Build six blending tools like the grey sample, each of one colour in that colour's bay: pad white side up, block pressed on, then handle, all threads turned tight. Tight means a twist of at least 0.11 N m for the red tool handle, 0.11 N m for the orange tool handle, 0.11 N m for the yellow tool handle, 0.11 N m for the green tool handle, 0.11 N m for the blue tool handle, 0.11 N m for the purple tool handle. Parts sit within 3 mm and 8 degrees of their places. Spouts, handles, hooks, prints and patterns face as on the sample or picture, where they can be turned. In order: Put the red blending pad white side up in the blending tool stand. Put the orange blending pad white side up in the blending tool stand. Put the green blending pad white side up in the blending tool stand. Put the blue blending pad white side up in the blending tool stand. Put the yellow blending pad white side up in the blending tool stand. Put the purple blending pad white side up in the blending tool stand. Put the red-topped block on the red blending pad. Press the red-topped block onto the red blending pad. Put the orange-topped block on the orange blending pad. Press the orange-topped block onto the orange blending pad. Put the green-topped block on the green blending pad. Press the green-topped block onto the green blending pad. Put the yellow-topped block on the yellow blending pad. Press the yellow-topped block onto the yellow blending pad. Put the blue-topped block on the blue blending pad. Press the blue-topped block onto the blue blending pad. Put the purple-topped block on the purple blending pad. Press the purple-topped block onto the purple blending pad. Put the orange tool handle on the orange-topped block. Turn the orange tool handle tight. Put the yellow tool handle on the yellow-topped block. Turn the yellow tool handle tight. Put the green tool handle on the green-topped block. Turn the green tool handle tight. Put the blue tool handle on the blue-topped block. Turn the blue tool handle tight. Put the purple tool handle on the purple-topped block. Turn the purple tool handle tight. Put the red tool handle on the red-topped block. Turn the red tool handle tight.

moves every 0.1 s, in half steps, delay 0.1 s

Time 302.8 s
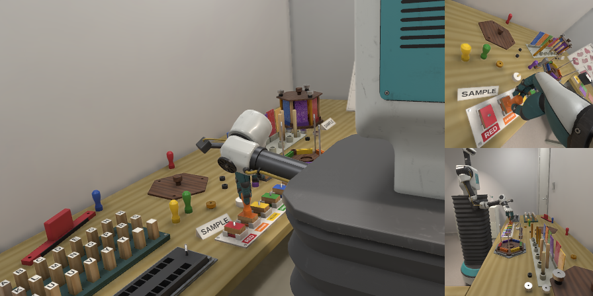C518 R502613505499600500498500600015t515531624i524561625m506561625r490543556l478542551e560578425

R501506498499558497500
R499508497499574497500
R499506496499580497500
R499506496499582497500
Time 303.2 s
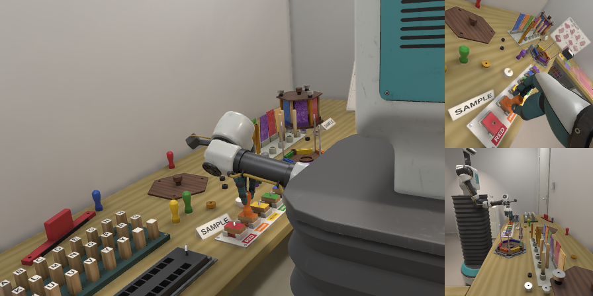C518 R502613505499600500543500590015t515531624i524561625m506561625r490543556l478542551e548574429

R501506498499582497500
R501506498498582499500
R501504496496580499500
R501504496497574497500
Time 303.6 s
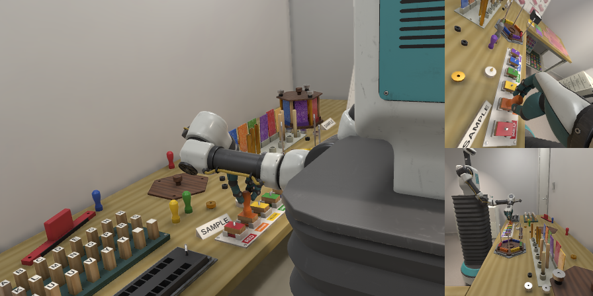C518 R502613505499600501586501551015t514531624i524561625m506561625r490543556l478542551e538566438

R501504496499546497500
hold
R499504496498502499500
R501504496
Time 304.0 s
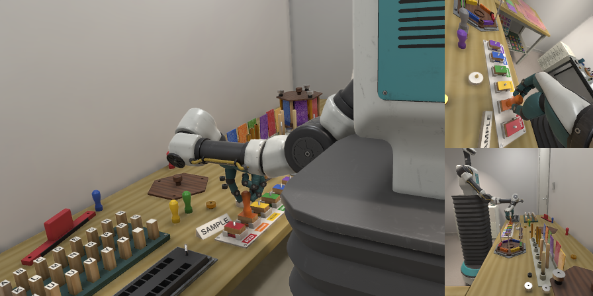C518 R502613505500600501597500526015t514531624i524561625m506561625r490543556l478542551e534563442

R501502496t501518494i498493498m500490496
R501500496498502499500t500505499i499498500m500497499
R499496496498492499500t500499500i500501500m500501500
R499496496498452499500t500497500i501503500m500503500
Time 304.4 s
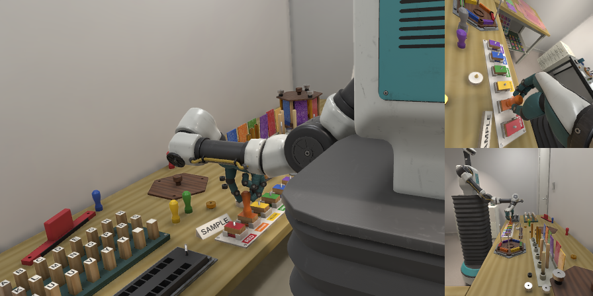C518 R502613505499600500597500525016t514530625i524561625m506562626r490543556l478542551e535563442

R500496494500410500500t500495500i501506500m500506500
R502496494501388498500t500493500i500510500m500509500r500499502l500499501
R502496494501384498500t501495500i499506500m500507500r500498506l501498505
R501496496500384500500t501498500m500503500r500498504l501497505
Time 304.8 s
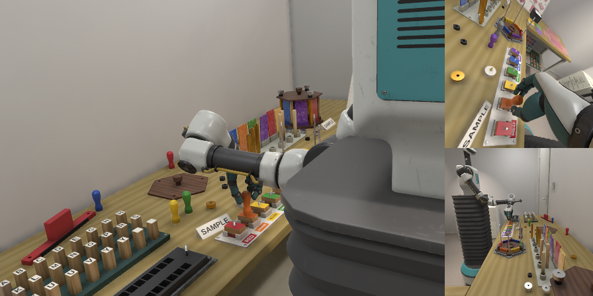C518 R502613505500600499563501577030t514524625i524569625m506570626r490543557l478542551e547573430

R501496498502384501500r500498506l501498506
R500496500502384501500m500499500r500499505l500500503
R501496498502386501500l500500503
R499496497502388501500
